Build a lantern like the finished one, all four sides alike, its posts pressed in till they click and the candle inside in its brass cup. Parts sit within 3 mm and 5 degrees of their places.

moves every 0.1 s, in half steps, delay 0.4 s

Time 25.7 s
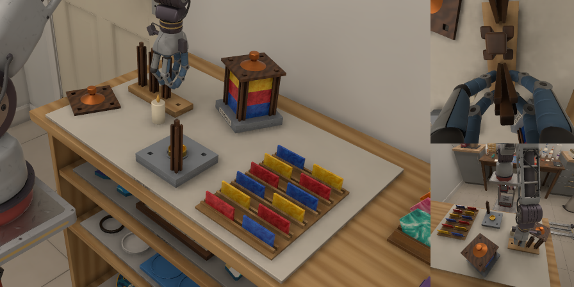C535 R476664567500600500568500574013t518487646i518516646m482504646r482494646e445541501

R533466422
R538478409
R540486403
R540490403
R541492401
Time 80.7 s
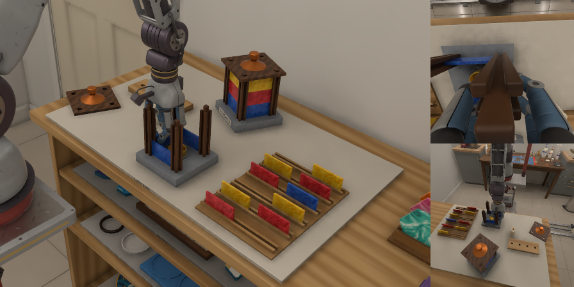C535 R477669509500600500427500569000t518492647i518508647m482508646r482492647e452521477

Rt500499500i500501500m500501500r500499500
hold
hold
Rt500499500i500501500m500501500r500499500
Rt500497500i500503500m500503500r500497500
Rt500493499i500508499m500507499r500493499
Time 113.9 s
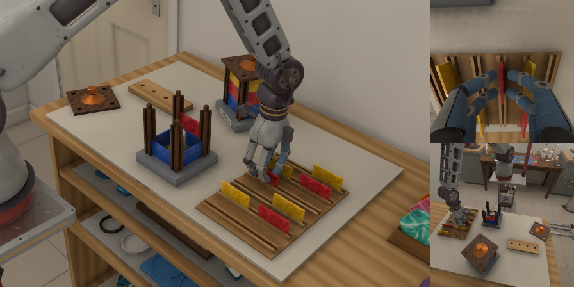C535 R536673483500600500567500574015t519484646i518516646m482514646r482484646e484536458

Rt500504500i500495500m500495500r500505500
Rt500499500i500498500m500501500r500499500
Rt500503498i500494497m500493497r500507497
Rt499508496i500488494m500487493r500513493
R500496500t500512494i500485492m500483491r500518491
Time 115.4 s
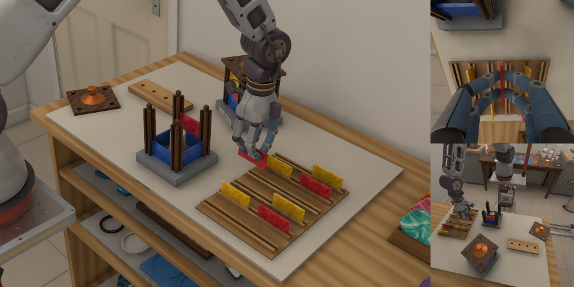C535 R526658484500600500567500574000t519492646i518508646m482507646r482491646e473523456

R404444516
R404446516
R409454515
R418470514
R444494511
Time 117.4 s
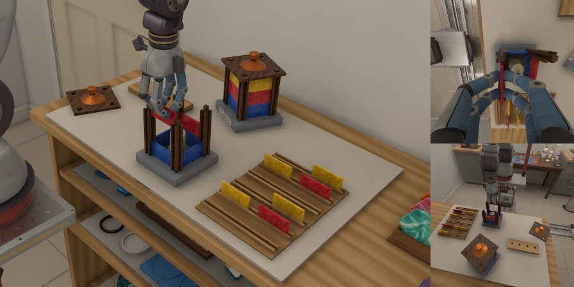C535 R478643493500600500566500575000t519492646i518508646m482507646r482491646e439502453

R500518500
R500506500
R500500500
hold
Rt500508497i500489495m500488495r500512495
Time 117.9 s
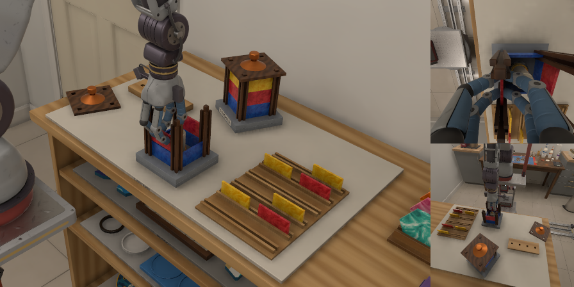C535 R478658493500600500566500575000t519492646i518508646m482507646r482491646e449511463

R500498500t500503499i500496499m500496499r500504499
Rt500499500i500501500m500501500r500499500
R500498500
Rt500499499
Ri500501499m500501499r500500499
Rt500497500i500503500m500503500r500497500
Rt500493500i500508500m500509500r500493500
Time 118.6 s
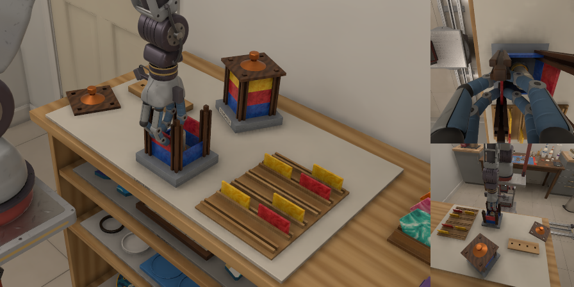C535 R478658493500600500566500575003t519490646i518509646m482508647r482489647e449511463

Rt500491501i500510501m500511501r500491501
Rr500493500
hold
R500496500
R500478500
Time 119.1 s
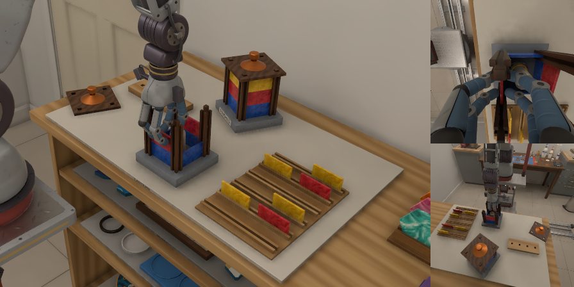C535 R478658493500600500566500575014t519485646i518514646m482514646r482485646e449511463

R500454500
R503424500
R508406496
R532418477
R561448455
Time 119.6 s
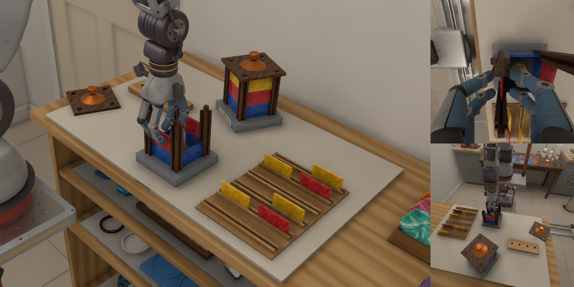C535 R478655493500600500566500575024t519480646i518520647m482520647r482479646e448510462

R580484440
R583510435
R586530434
R585536436500502500500
R584542438
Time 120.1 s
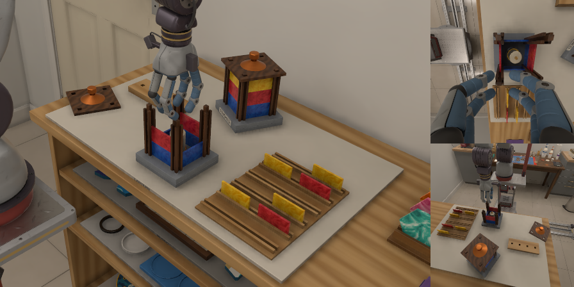C535 R487636486500600500566500575024t519480646i518520647m482520647r482479646e440501449

R581544438
R581546438
R581546438
R580548440
R577550440
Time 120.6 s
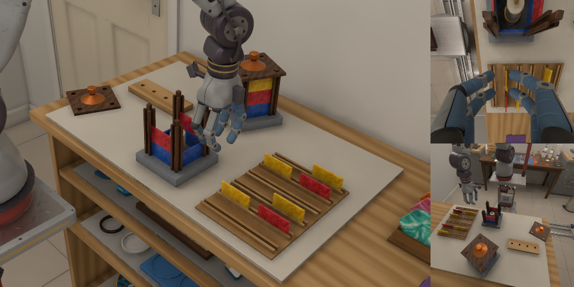C535 R510645469499600501567500574024t519480646i518520647m482520647r482479646e456507444

R569552447
R559552454
R540544470
R522532484
R508516496
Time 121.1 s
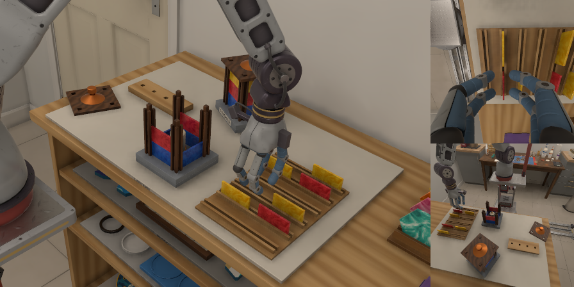C535 R531658452499600500567500574024t519480646i518520647m482520647r482479646e475519439

R501506498
hold
hold
R500514500t500501500i500498500m500497500r500501500
R500528500t500505500i500495500m500494500r500504500
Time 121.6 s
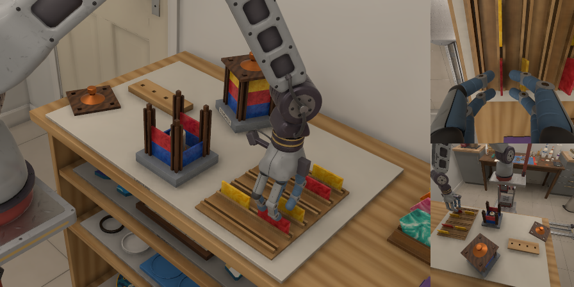C535 R538667447499600500567500574024t519480646i518520647m482520647r482479646e485528436

R500532500i500495500
R498526499t500505500i500495500m500494500r500504500
R500516500t500505500i500495500m500494500r500504500
Rt500505500i500495500m500494500r500504500
Rt500505500i500495500m500494499r500504500
Rt500505500i500495500m500494499r500504500
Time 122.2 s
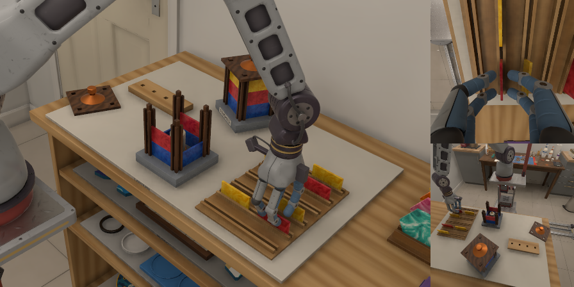C535 R538671446500600500567500574016t519484646i518516647m482516647r482482646e487530436

Rt500505500i500495500m500495500r500504500
Rt500499500i500497500m500499500r500504500
Rt500499499i500499499m500500499r500505500
Rt500506498i500494497m500493497r500504498
R500498500t500511496i500488494m500487494r500509495
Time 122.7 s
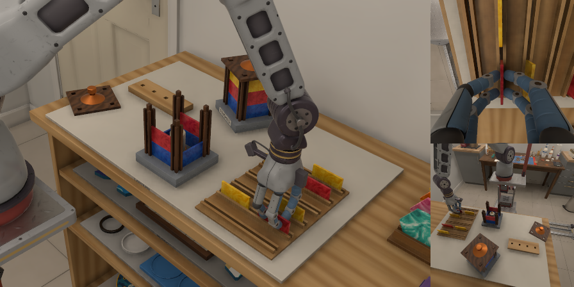C535 R538673446500600500567500574003t519491647i518510647m482508647r482488646e488532436

R500482500t500514494i500482491m500481491r500515492
R498462503500498500500
R482444517500486500500
R468436533500474500500
R457436545500466500500
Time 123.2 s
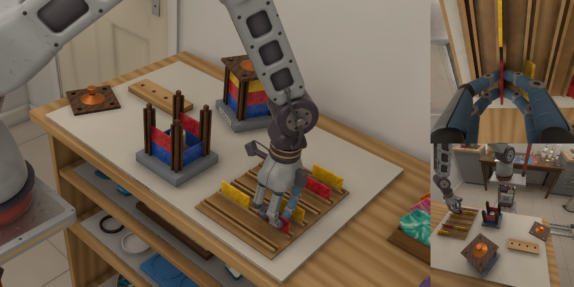C535 R538673446500600500567500574001t519492647i518508647m482507647r482490646e488532436

R450444550500462500500
R445448554500462500500
R447450555500462500500
R445452557500462500500
R444454555500462503500
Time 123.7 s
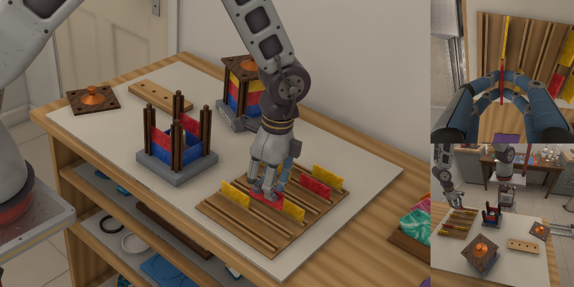C535 R532659453500600500554500584000t519492647i518508646m482506646r482490646e478521439

R444454555500460503500
R445454557500460500500
R445454557500462500500
R444454555502462501500
R444454555502462501500
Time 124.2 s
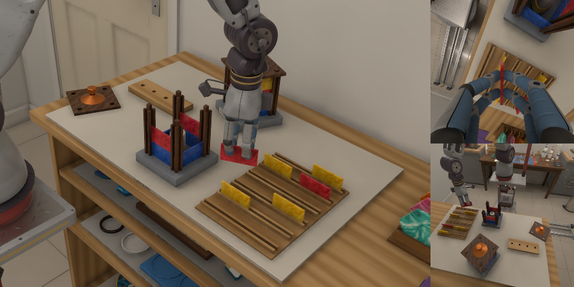C535 R518646467500600500521500598000t519492647i518508646m482506646r482490646e462511444

R445452557500462500500
R445454557499462502500
R445454557500462503500
R444458558502462501500
R443462560502462501500
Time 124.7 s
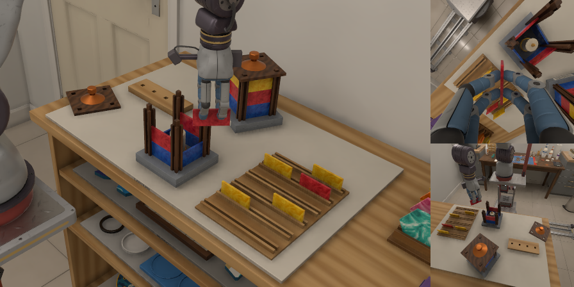C535 R503633483501600500484500599000t519492647i518508646m482506646r482490646e447503446

R440480560500462500500
R441502559500462500500
R454534545502462501500
R471558529500466503500
R488560513499478502500
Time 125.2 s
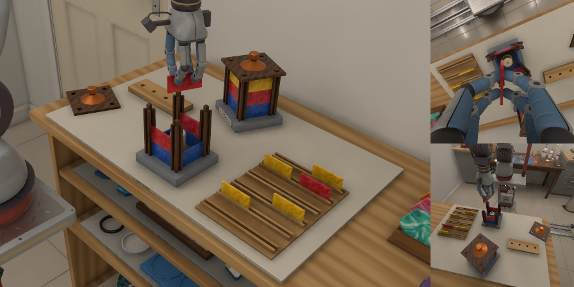C535 R487622498500600500451500587000t519492647i518508646m482506646r482490646e435499447

R496542505
R500520500503498500500
hold
hold
hold
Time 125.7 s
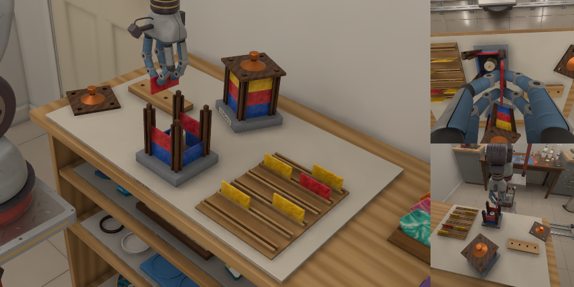C535 R477631509500600499427500568000t519492647i518508646m482506646r482490646e435502456

R500510500500498500500
R499518502500494500500
R499524502
R500528500
R502546501
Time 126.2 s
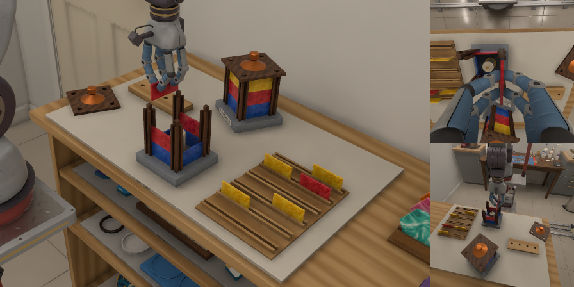C535 R477634509500600500426500567000t519492647i518508646m482506646r482490646e436503458

R500560500
R500574500
R500578500
R500564500
R500542500
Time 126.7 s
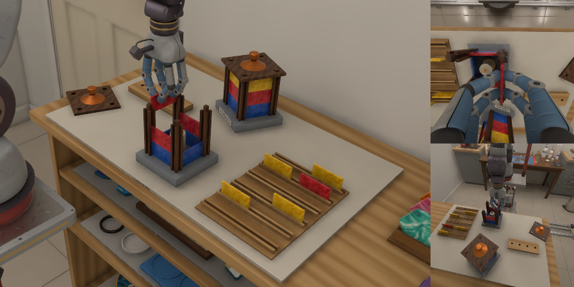C535 R477642509500600500424500565000t519492647i518508646m482506646r482490646e439506461

R500520500
hold
hold
hold
Rt500506498i500491497m500492497r500508497
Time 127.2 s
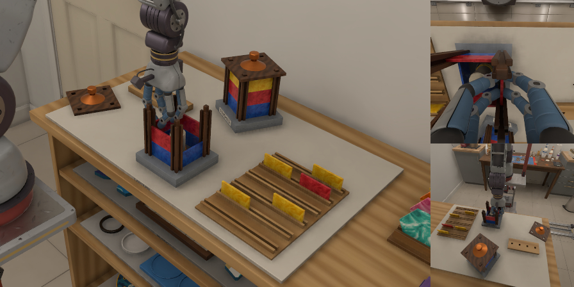C535 R477659509500600500424500565000t519492647i518508646m482506646r482490646e447514471

R500498500t500499500i500499500m500499500r500501500
Ri500501500m500501500r500499500
hold
Rt500500499i500501499m500500499r500500499
Rt500499499m500501499r500499499
Rt500495500i500505500m500505500r500495500
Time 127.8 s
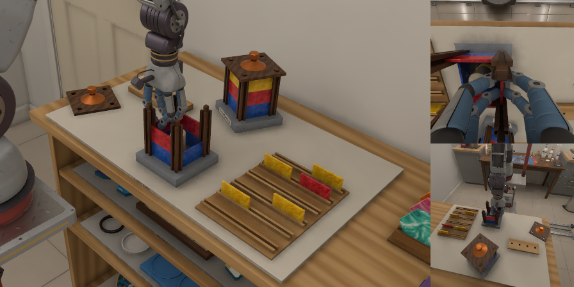C535 R477658509500600500424500565002t519491647i518509647m482507647r482489646e447514471

Rt500491500i500508500m500511500r500491500
Rt500491500i500509500m500511500r500490501
Rr500494501
Ri500504500r500498500
R500496500r500501500
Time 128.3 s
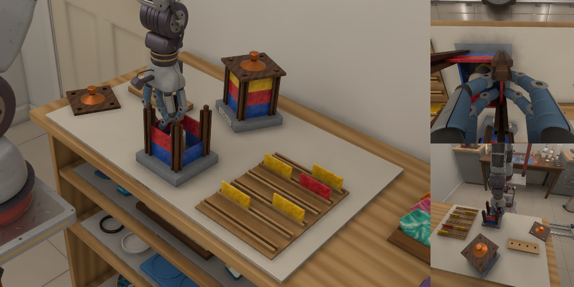C535 R477658509500600500424500565009t519487646i518512646m482511646r482486646e447514471

R500478500
R500452500
R503424500
R510408497500504500500
R535422486500518500500
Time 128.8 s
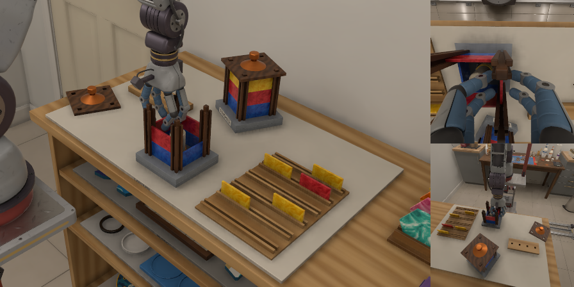C535 R477658509500600500424500565025t519480646i518520646m482520646r482479646e447514471

R563448475499530502500
R585474466499536502500
R592486464498538499500
R595494463498540499500
R595496463500540500500
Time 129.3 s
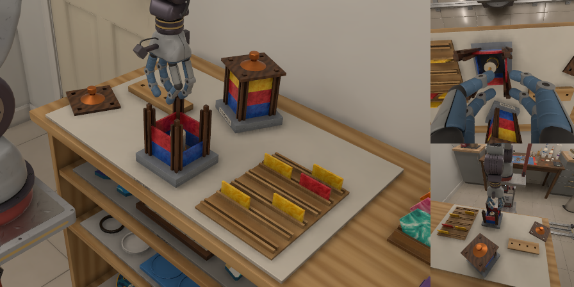C535 R482638507500600501430500572025t519480646i518521646m482520646r482480646e440506460

R594496460500538500500
R594496460498538499500
R596494462498538499500
R595494463500538500500
R595496463500538500500
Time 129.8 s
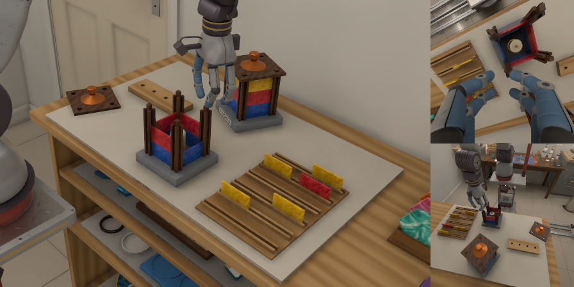C535 R509635496499600500463499593025t519480646i518521646m482520646r482480646e453509454

R595496463500538497500
R596496462500538497500
R595494463500538500500
R595498463500538500500
R589506464498540499500
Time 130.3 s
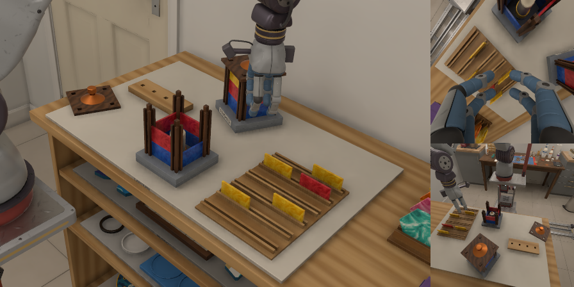C535 R532634487499600500494500600025t519480646i518521646m482520646r482480646e464514451

R573538469498540499500
R552572481500538500500
R531594488501538498500
R518598493500538497500
R508596496498536499500
